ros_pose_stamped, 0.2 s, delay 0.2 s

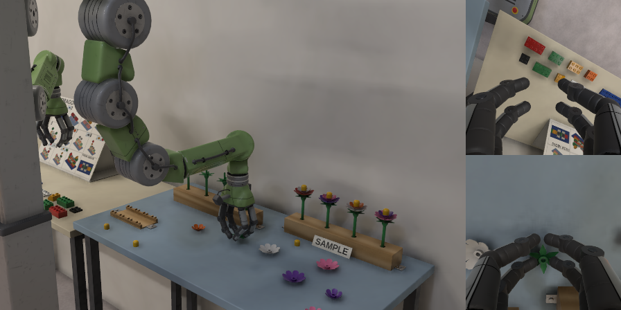R 438 -244 809, 0 0 -100, 4 100 0, 4, tips 18 -11 145, 18 9 145, -18 16 146, -18 -17 146. L 333 441 976, 0 0 -100, -38 93 0, 36, tips 18 26 147, 18 -26 147, -18 -25 147, -18 26 147. Base. Camera -650 -1084 1453, 75 59 -29, 62 -78 1
right_pose: {position: {x: 0.4380, y: -0.2439, z: 0.8093}, orientation: {x: -0.018, y: -1.000, z: 0.000, w: 0.001}}
right_gripper: {position: 0.0037}
right_thumb: {thumb_x: 0.0184, thumb_y: -0.0110, thumb_z: 0.1449}
right_index: {index_x: 0.0184, index_y: 0.0088, index_z: 0.1447}
right_middle: {middle_x: -0.0184, middle_y: 0.0156, middle_z: 0.1464}
right_ring: {ring_x: -0.0184, ring_y: -0.0167, ring_z: 0.1462}
left_pose: {position: {x: 0.3331, y: 0.4406, z: 0.9758}, orientation: {x: 0.193, y: -0.981, z: 0.000, w: 0.000}}
left_gripper: {position: 0.0364}
left_thumb: {thumb_x: 0.0184, thumb_y: 0.0262, thumb_z: 0.1466}
left_index: {index_x: 0.0184, index_y: -0.0262, index_z: 0.1468}
left_middle: {middle_x: -0.0184, middle_y: -0.0255, middle_z: 0.1468}
left_ring: {ring_x: -0.0184, ring_y: 0.0258, ring_z: 0.1468}
base: {forward: 0.0000, left: 0.0000, turn_left: 0.000}

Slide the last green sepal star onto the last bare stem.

right_pose: {position: {x: 0.4659, y: -0.2300, z: 0.8940}, orientation: {x: 0.078, y: -0.997, z: 0.000, w: -0.001}}
right_gripper: {position: 0.0032}
right_thumb: {thumb_x: 0.0184, thumb_y: -0.0107, thumb_z: 0.1449}
right_index: {index_x: 0.0184, index_y: 0.0084, index_z: 0.1447}
right_middle: {middle_x: -0.0184, middle_y: 0.0095, middle_z: 0.1444}
right_ring: {ring_x: -0.0184, ring_y: -0.0104, ring_z: 0.1442}
left_pose: {position: {x: 0.3330, y: 0.4407, z: 0.9759}, orientation: {x: 0.193, y: -0.981, z: 0.000, w: 0.000}}
left_thumb: {thumb_x: 0.0184, thumb_y: 0.0261, thumb_z: 0.1471}
left_index: {index_x: 0.0184, index_y: -0.0260, index_z: 0.1469}
left_middle: {middle_x: -0.0184, middle_y: -0.0258, middle_z: 0.1469}
left_ring: {ring_x: -0.0184, ring_y: 0.0259, ring_z: 0.1469}
base: {forward: 0.0000, left: -0.0001, turn_left: 0.000}
